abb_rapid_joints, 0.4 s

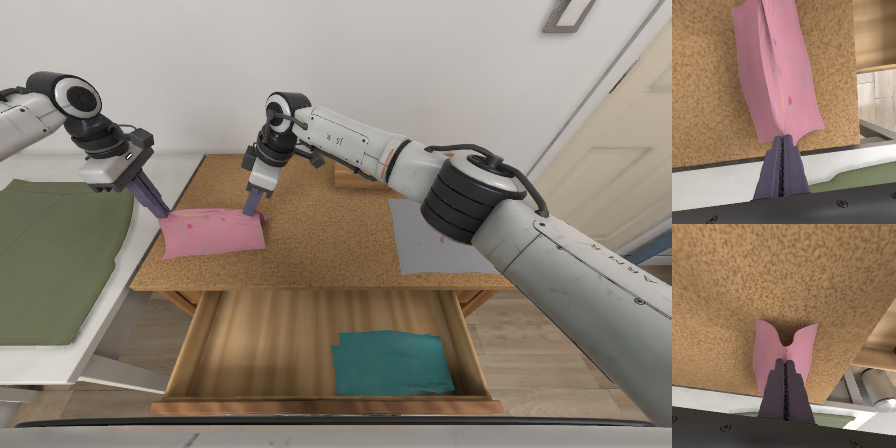R joints 79 -13 -76 42 -90 70 -40, 535 205 892, -1 50 -87, -100 -1 1, 3. L joints 80 55 -77 74 83 -93 -72, 531 414 887, 0 0 -100, -100 -1 0, 2. Torso joints 335. Base. Head 0 50. Camera 147 0 1299, 64 0 -77, 0 -100 0
T_ROB_R: MoveAbsJ [79.3,-13.0,-76.3,41.9,-89.8,69.6,-40.4], vmax, fine, tool0;
T_ROB_R: g_MoveTo 2.6;
T_ROB_L: MoveAbsJ [80.2,55.5,-76.9,73.9,83.4,-93.4,-71.6], vmax, fine, tool0;
T_ROB_L: g_MoveTo 2.4;
Set_torso [335.0];
Set_base [0.0,0.0,0.0];
Set_head [0.0,50.1];

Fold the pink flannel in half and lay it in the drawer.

T_ROB_R: MoveAbsJ [81.4,-9.4,-75.9,50.2,-89.5,71.8,-34.8], vmax, fine, tool0;
T_ROB_R: g_MoveTo 0.1;
T_ROB_L: MoveAbsJ [82.4,57.3,-75.4,78.0,84.3,-97.4,-69.3], vmax, fine, tool0;
T_ROB_L: g_MoveTo 0.0;
Set_head [0.1,50.0];
